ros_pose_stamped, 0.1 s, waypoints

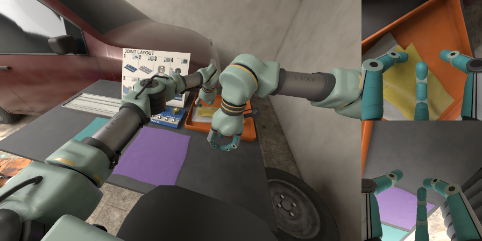R 414 -15 120, 0 0 -100, -100 -6 0, 30, tips 0 -45 147, 10 6 147, -10 6 147. L 760 83 40, 47 3 -88, 88 5 47, 45, tips 0 43 147, 30 -18 146, 11 6 125. Base. Head 18 42. Camera 107 26 484, 70 23 -67, 31 -95 0
right_pose: {position: {x: 0.4141, y: -0.0152, z: 0.1197}, orientation: {x: 0.726, y: -0.687, z: -0.001, w: 0.001}}
right_gripper: {position: 0.0296}
right_thumb: {thumb_x: 0.0000, thumb_y: -0.0450, thumb_z: 0.1469}
right_index: {index_x: 0.0102, index_y: 0.0057, index_z: 0.1472}
right_middle: {middle_x: -0.0101, middle_y: 0.0060, middle_z: 0.1470}
left_pose: {position: {x: 0.7600, y: 0.0825, z: 0.0396}, orientation: {x: 0.667, y: 0.705, z: 0.175, w: 0.164}}
left_gripper: {position: 0.0446}
left_thumb: {thumb_x: 0.0000, thumb_y: 0.0431, thumb_z: 0.1465}
left_index: {index_x: 0.0304, index_y: -0.0177, index_z: 0.1461}
left_middle: {middle_x: 0.0110, middle_y: 0.0061, middle_z: 0.1253}
base: {forward: 0.0000, left: 0.0000, turn_left: 0.000}
head: {pan: 0.314, tilt: 0.732}

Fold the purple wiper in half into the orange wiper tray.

right_pose: {position: {x: 0.4138, y: -0.0143, z: 0.1198}, orientation: {x: 0.726, y: -0.687, z: 0.000, w: 0.002}}
right_thumb: {thumb_x: 0.0000, thumb_y: -0.0444, thumb_z: 0.1463}
right_index: {index_x: 0.0103, index_y: 0.0056, index_z: 0.1471}
right_middle: {middle_x: -0.0103, middle_y: 0.0063, middle_z: 0.1471}
left_pose: {position: {x: 0.7532, y: 0.0814, z: 0.0723}, orientation: {x: 0.667, y: 0.705, z: 0.175, w: 0.165}}
left_gripper: {position: 0.0451}
left_thumb: {thumb_x: 0.0000, thumb_y: 0.0438, thumb_z: 0.1465}
left_index: {index_x: 0.0305, index_y: -0.0174, index_z: 0.1465}
left_middle: {middle_x: 0.0108, middle_y: 0.0060, middle_z: 0.1252}
base: {forward: 0.0000, left: -0.0001, turn_left: 0.000}
head: {pan: 0.311, tilt: 0.732}
